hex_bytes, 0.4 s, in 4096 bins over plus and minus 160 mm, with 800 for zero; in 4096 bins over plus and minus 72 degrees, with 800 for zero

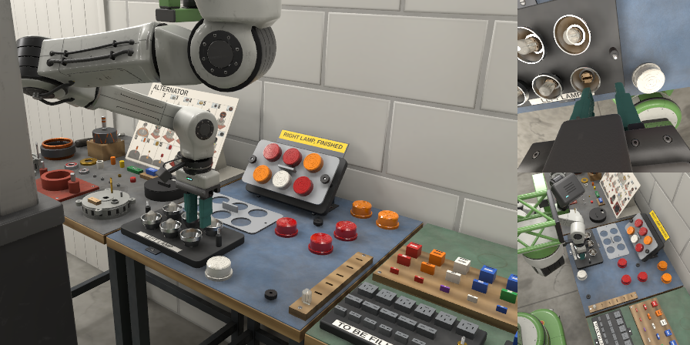R -130 514 1076, 0 100 0, 79 0 -62, 33. Base. Camera 613, 1 35 94, 100 -2 0

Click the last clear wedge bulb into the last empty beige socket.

7CBCB6852800800800A4E800800800
